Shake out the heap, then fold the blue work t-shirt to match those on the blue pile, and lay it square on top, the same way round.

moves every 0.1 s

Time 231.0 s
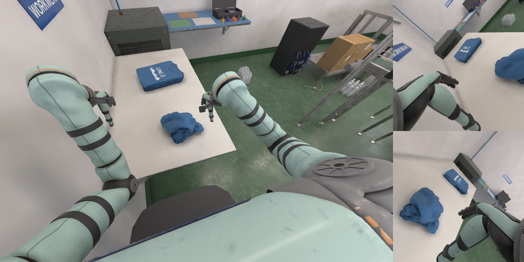C556 R517599345500600500469500595081t513490603i518589604m503590605e581599305 L430585328500600500531500405080t513510603i518411604m503410605e450602269 E482554

R500498499 L500499499
B500498500
B500492500
B500483500
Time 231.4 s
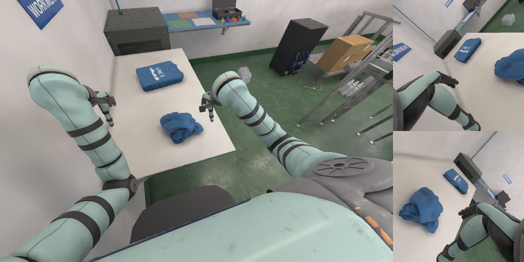C555 R518599345500600500469500595081t513490603i518589604m503590605e582599305 L431586328500600500531500405080t513510603i518411604m503410605e451602269 E482554

B500475500
R506500500 L506497500 B500467500
L505497500 B500459500
B500453500
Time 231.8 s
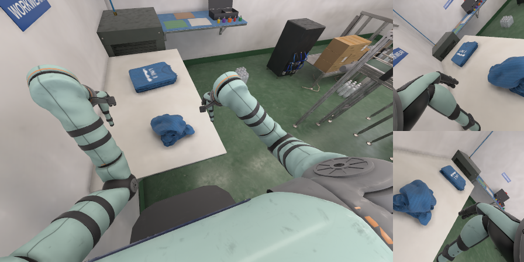C555 R518599345500600500470500595081t513490603i518589604m503590605e580599304 L431585328500600500531500405080t513510603i518411604m503410605e448602268 E482554

B500447500
B500442500
B500438500
B500434500
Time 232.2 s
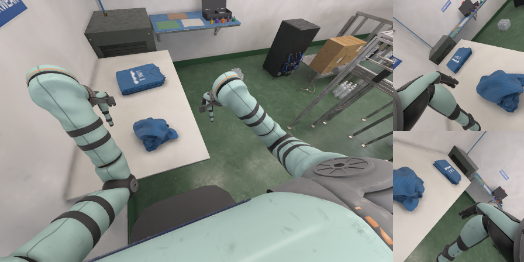C555 R518599345500600500469500595081t513490603i518589604m503590605e582599305 L430585328500600500531500405080t513510603i518411604m503410605e451602269 E482554

B500432500
B500431500
B500431499
B500432499
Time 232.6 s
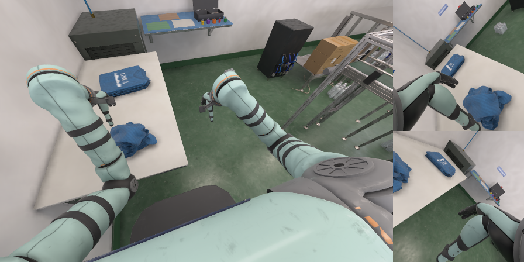C556 R517599345499600500469500595081t513490603i518589604m503590605e577599304 L430585328500600500531500405080t513510603i518411604m503410605e446602268 E482554

B500434500
B500437500
B500441500
B500445500
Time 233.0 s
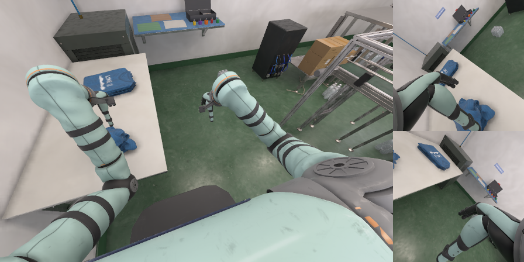C556 R517599345499600500469500595081t513490603i518589604m503590605e581599305 L430585328500600500531500405080t513510603i518411604m503410605e449602269 E482554

B500451500
B500458500
B500465500
B500473500
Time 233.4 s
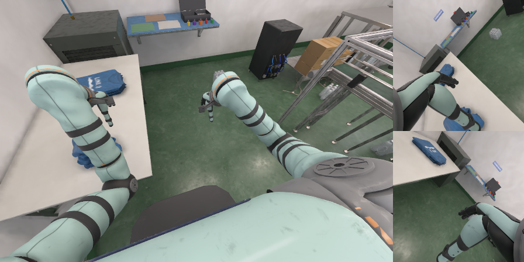C556 R517599345499600500469500595081t513490603i518589604m503590605e578599304 L429585328500600500531500405080t513510603i518411604m503410605e447602268 E482554

B500481500
B500489500
B500496501
B502496505
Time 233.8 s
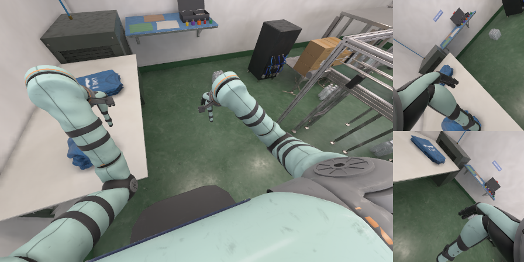C556 R517599345500600500469500595081t513490603i518589604m503590605e580599305 L429585328500600500531500405080t513510603i518411604m503410605e449602269 E482554

B504492511
B507487518
B510482525
B512478532
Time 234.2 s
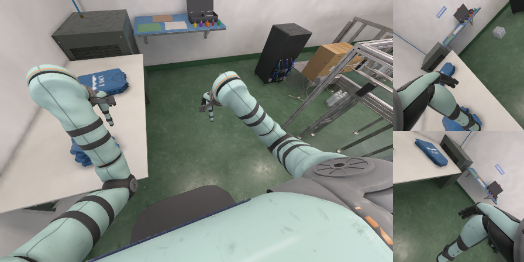C555 R517599345500600500469500595081t513490603i518589604m503590605e582599304 L430585328500600500531500405080t513510603i518411604m503410605e450602269 E482554

B514473538
B517469543
R500498499 B520465549
B522461554
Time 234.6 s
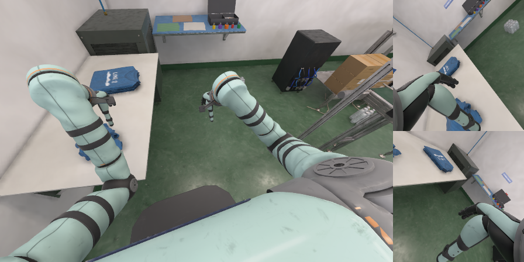C555 R517599345500600500469500595081t513490603i518589604m503590605e581599302 L430585328500600500531500405080t513510603i518411604m503410605e449602269 E482554

B524458559
B526455564
B528451568
B529449572
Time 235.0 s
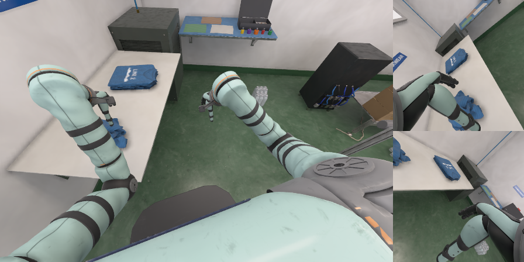C555 R517599345500600500469500595081t513490603i518589604m503590605e581599301 L430585328500600500531500405080t513510603i518411604m503410605e448602269 E482554

B531447575
B532445577
B533443579
B534443581
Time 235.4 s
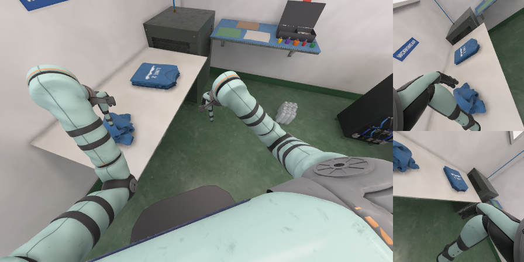C555 R517599345500600500469500595081t513490603i518589604m503590605e580599301 L430585328500600500531500405080t513510603i518411604m503410605e448602269 E482554

B535442583
B535442583
B534442582
B534442582
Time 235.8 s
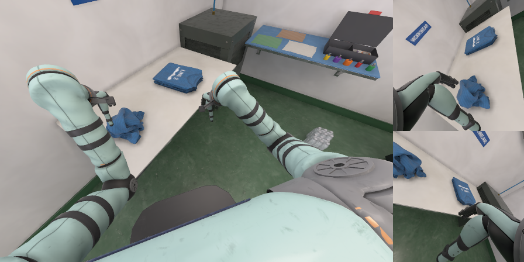C555 R517599345500600500469500595081t513490603i518589604m503590605e580599300 L430585328500600500531500405080t513510603i518411604m503410605e448602268 E482554

B534443580
B533444578
B531446576
B530448574
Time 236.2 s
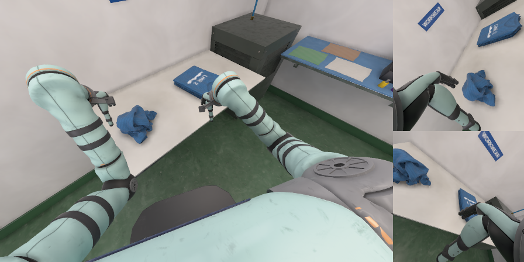C556 R517599345499600500469500595081t513490603i518589604m503590605e580599300 L430585328500600500531500405080t513510603i518411604m503410605e447602268 E482554

B529450571
B528453567
B526456562
B523459557
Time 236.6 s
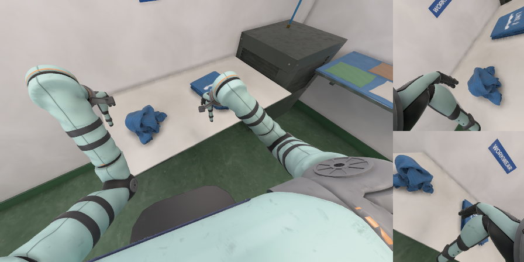C556 R517599345500600500469500595081t513490603i518589604m503590605e580599301 L430585328500600500531500405080t513510603i518411604m503410605e448602268 E482554

B521462553
B519466547
B516470541
B514475535
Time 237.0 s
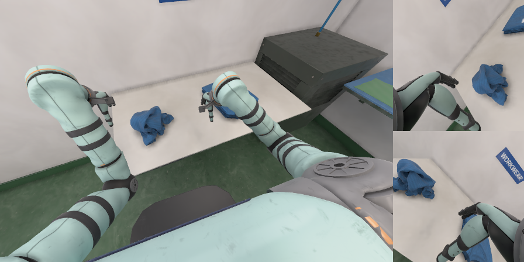C556 R517599345500600500469500595081t513490603i518589604m503590605e580599304 L430585328500600500531500405080t513510603i518411604m503410605e449602268 E482554

B512479529
B509483523
B506488516
B503493510
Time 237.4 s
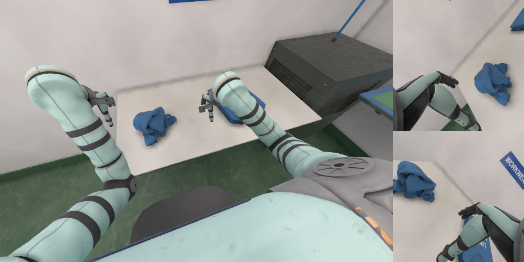C556 R517599344500600500469500595081t513490603i518589604m503590605e581599303 L430585328500600500531500405080t513510603i518411604m503410605e449602268 E482554

hold
hold
hold
hold
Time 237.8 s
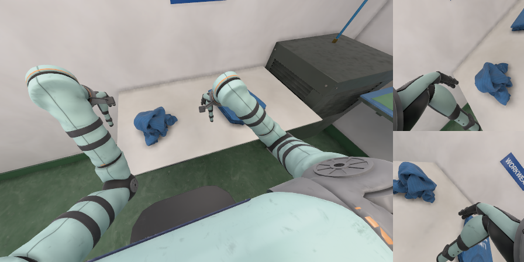C555 R517599345500600500469500595081t513490603i518589604m503590605e582599305 L430585328500600500531500405080t513510603i518411604m503410605e450602269 E482554

hold
hold
hold
hold
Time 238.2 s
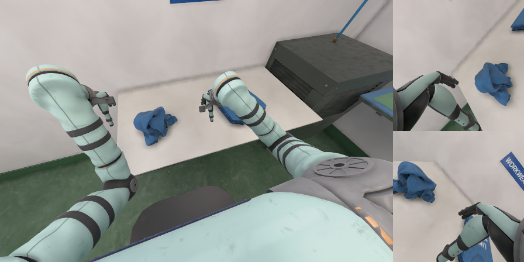C556 R517599345500600500469500595081t513490603i518589604m503590605e581599305 L430585328500600500531500405080t513510603i518411604m503410605e450602269 E482554

hold
R491501503501499500500t500504501i500497501m500496500
R482504510503498501500t500509501i500491501m500491500
R474508515504497502500t500504501i500496501m500499500
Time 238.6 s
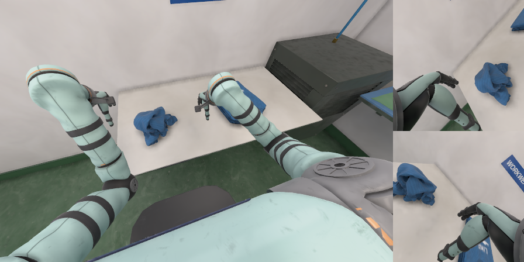C555 R512601348499600502468498595075t513496605i518583606m503584605e578600305 L430585328500600500531500405080t513510603i518411604m503410605e450602269 E482554

R468512519505496502500t500520502i500487502m500492500
R465515520506496502500t500504500i500497500m500496500
R466516520506496503500
R468518519506496503500t500495499i500504499m500499500
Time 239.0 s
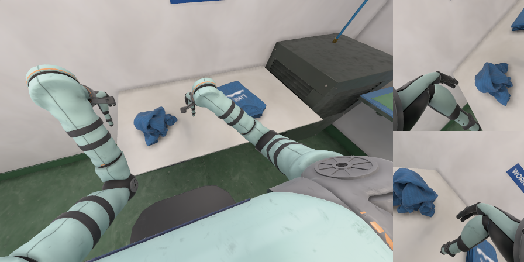C556 R498608358496600509462490592065t513502605i518578606m503580605e571600307 L430585328500600500531500405080t513510603i518411604m503410605e450602269 E482554

R470519518507496503500t501517500i500490501m500492500
R471521518507496503500t500499500i500500499m500499500
R472522518506495503500t500507500i500496500m500497500
R473523517506495503500t499490499i500505499m500503500
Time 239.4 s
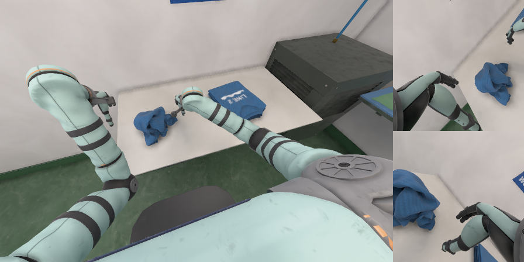C556 R485618367492598517457481588056t513508605i518575606m503576605e565599309 L430585328500600500531500405080t513510603i518411604m503410605e450602269 E482554

R475524516506496504500t500493499
R476525516505497503500
R477526516504497502500
R478529515
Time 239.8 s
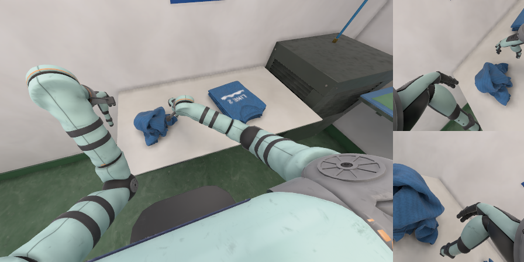C556 R474631374489597522454475585066t513500605i518578606m503578605e557598310 L430585328500600500531500405080t513510603i518411604m503410605e450602269 E482554

R481530514
R485525511e479493503
R490517507
R495508503
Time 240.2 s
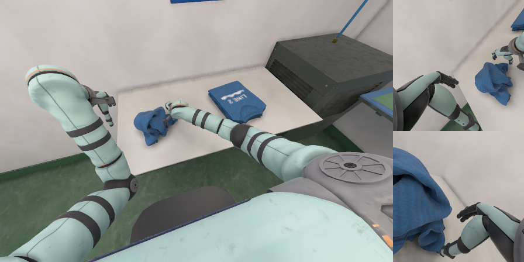C556 R468641379488597522453475585066t513500605i518578606m503578605e548596311 L430585328500600500531500405080t513510603i518411604m503410605e450602269 E482554

hold
hold
hold
hold
R500499499
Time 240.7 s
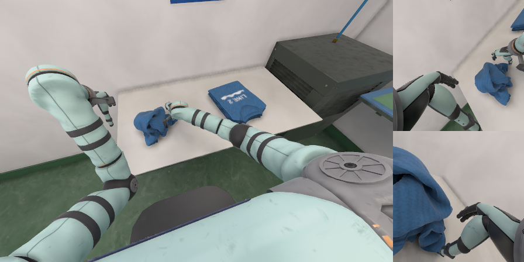C556 R468641379488597523453474585066t513500605i518578606m503578605e547595311 L430585328500600500531500405080t513510603i518411604m503410605e450602269 E482554

R500501499
R499505500
R498511501
R496516502
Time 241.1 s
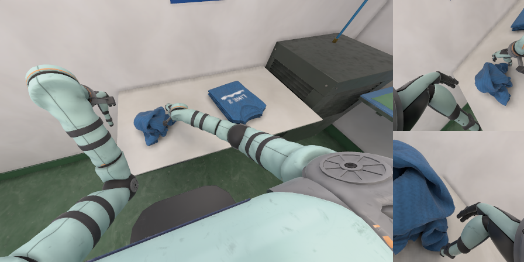C556 R467646380488597523453474585066t513500605i518578606m503578605e546595310 L430585328500600500531500405080t513510603i518411604m503410605e450602269 E482554

R495519503
R495519504
R495519503
R495519503
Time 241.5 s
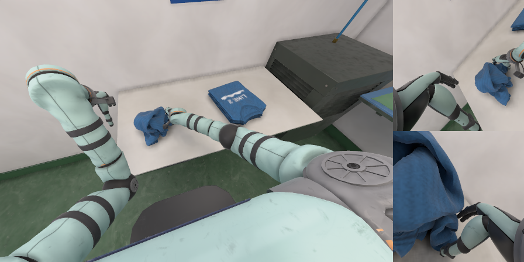C556 R465654381488597522453474585066t513500605i518578606m503578605e537594309 L430585328500600500531500405080t513510603i518411604m503410605e450602269 E482554

R496517502
R498512501
R499506500
hold
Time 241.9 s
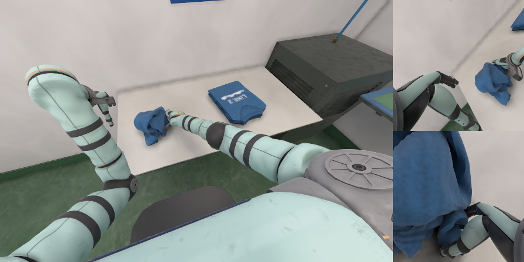C556 R464661383488597522453474585066t513500605i518578606m503578605e525589307 L430585328500600500531500405080t513510603i518411604m503410605e451602269 E482554

hold
R502497498
hold
hold
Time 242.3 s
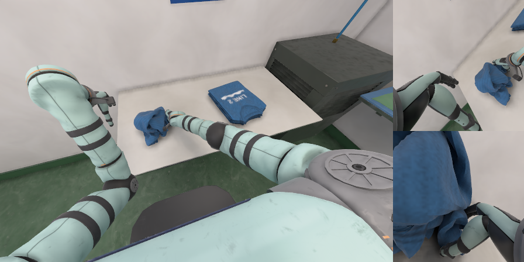C556 R463661383488597522453474585066t513500605i518578606m503578605e525589307 L430585328500600500531500405080t513510603i518411604m503410605e450602269 E482554

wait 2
Rt500503500i500498500m500497500
Rt500505500i500496500m500495500
Ri500496500
Rt500505500i500496500m500495500
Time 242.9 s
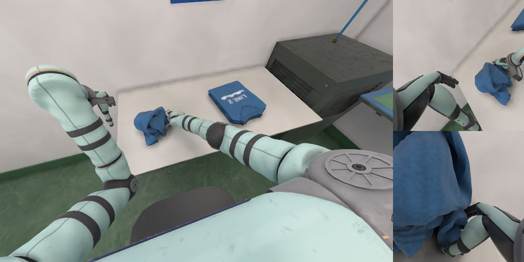C556 R463661383488597522453474585058t513504605i518575605m503574605e525589307 L430585328500600500531500405080t513510603i518411604m503410605e450602269 E482554

Rt500505500i500496500m500495500
Ri500496500m500495500
Rt500504500i500496500m500495500
Rt500504500i500496500m500495500
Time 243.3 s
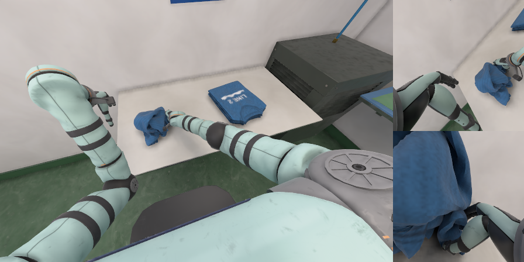C556 R464661383488597522453474585050t513508605i518571605m504569605e525589307 L430585328500600500531500405080t513510603i518411604m503410605e450602269 E482554

Rt500504500i500495500m500495500
Rt500504500i500495500m500495500
Rt500504500i500495500m500495500
Rt500504500i500495500m500495500
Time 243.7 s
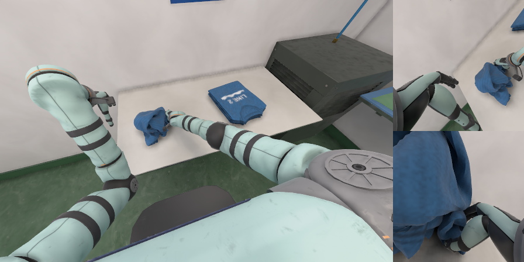C556 R463661383488597522453474585038t513513605i518565606m504562605e525589307 L430585328500600500531500405080t513510603i518411604m503410605e450602269 E482554

Rt500504500i500495500m500495500
Rt500504500i500494500m500495500
Rt500504500i500494500m500495500
Rt500505500i500494500m500494500
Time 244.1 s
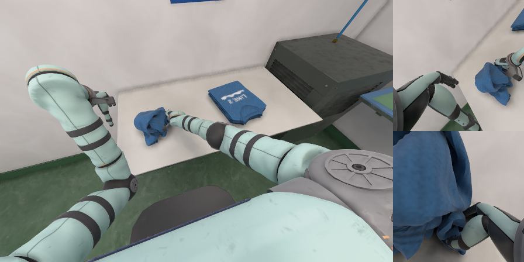C556 R463661383488597522453474585027t513518605i518558606m504556606e525589307 L430585328500600500531500405080t513510603i518411604m503410605e450602269 E482554

Rt500505500i500494500m500494500
Rt500505500i500494500m500494500
Rt500505500i500493500m500494500
Rt499505500i500493500m500494500
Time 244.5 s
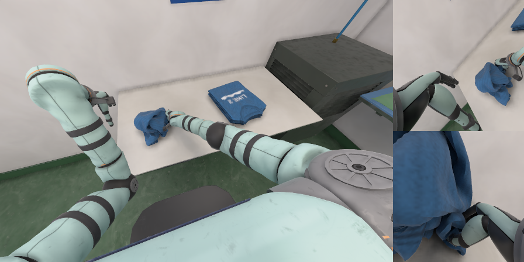C556 R463661383488597522453474585017t513522605i518553606m504550606e525589307 L430585328500600500531500405080t513510603i518411604m503410605e450602269 E482554

Rt499506500i500492500m500494500
Rt500506499i500492499m500494499
Rt500507500i500491498m500494500
Rt500507499i500492497m500494499
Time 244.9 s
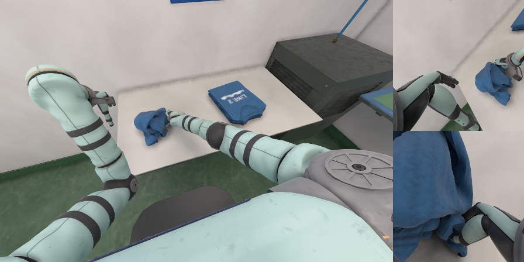C556 R463661383488597522453474585005t513527605i518545606m504543606e525589307 L430585328500600500531500405080t513510603i518411604m503410605e450602269 E482554

Rt500504499i500494498m500497499
Rt502520493i498486494m501493496
Rt504535482i496476487m501488492
Rt507544472i495469480m501483489
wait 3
Rt507543472i495469480
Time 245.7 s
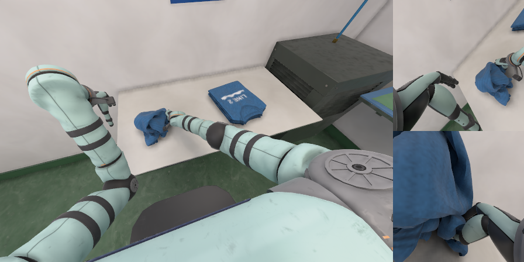C556 R463661383488597522453474585001t513529605i518543606m504542606e525589307 L430585328500600500531500405080t513510603i518411604m503410605e450602269 E482554

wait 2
Rt507544472
Rm502482489
R501497498
R502490498501500501500
R504481497
